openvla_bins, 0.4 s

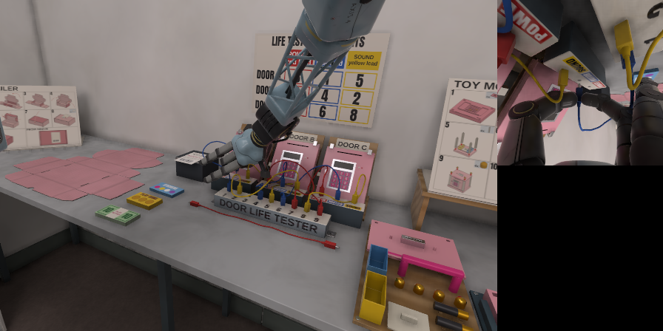R -38 3 906, -39 43 81, -87 12 -48, 5, tips 0 -17 158, 30 107 171, 0 12 161, -30 106 172. Base. Camera 402, 5 -94 -34

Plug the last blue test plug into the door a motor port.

126 137 134 131 127 129 0 128 128 128 128 128 128 128 128 128 128 128 128 128 128 128
